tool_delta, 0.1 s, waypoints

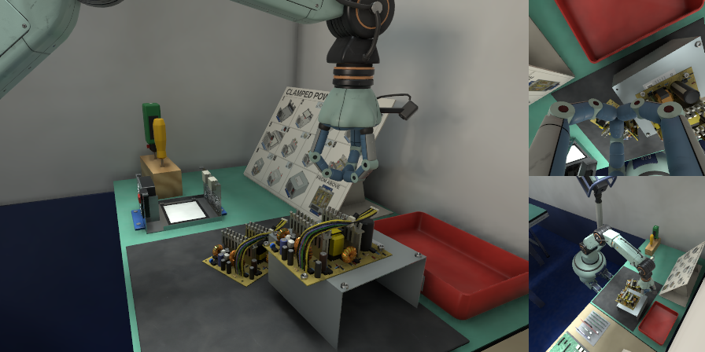R 134 182 535, 0 100 0, -52 1 -85, 2, tips 0 -9 131, 7 4 131, -8 5 133. Base. Camera 330, 0 31 95, 100 -1 0

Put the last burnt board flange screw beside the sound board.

R500500474499499473498t500505497i493496495m510495493 B500500500
